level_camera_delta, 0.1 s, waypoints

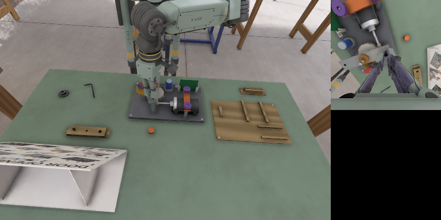R -32 441 414, 0 100 -1, -38 -1 -93, 9. Base. Camera 1411, 3 80 60, 100 -4 0

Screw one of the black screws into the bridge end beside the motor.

R500506500499500502491 B500500500
